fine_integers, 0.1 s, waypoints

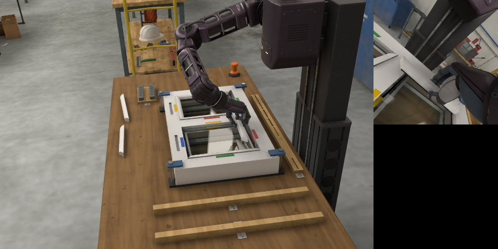R 229 91 948, -19 0 -98, -98 0 19, 14, tips 13 25 104, 20 51 105, 5 51 105, -9 35 47, -18 35 43. Base. Camera 509 1257 1675, -7 -85 -52, -99 11 -5
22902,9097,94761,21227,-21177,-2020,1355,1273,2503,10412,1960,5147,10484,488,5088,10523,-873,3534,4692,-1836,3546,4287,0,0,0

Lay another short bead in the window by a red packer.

20970,9822,93755,21397,-20563,-1318,63,1362,3643,10101,1893,4753,10356,519,4585,10265,-796,3462,4752,-1761,3410,4353,3,52,-1
